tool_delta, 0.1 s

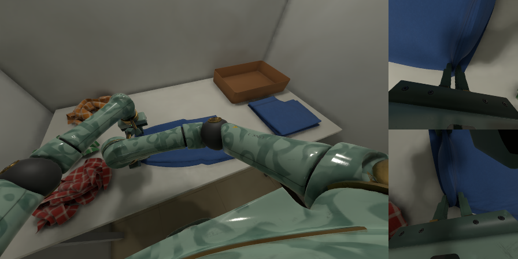R -237 530 259, -8 93 37, 94 -5 34, 25. L -275 521 398, -5 98 17, -94 1 -34, 10. Base. Head -20 52. Camera 548, 0 78 62, 100 0 0

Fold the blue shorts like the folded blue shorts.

R499504503501499500493 L500500500500500500496 B500500500
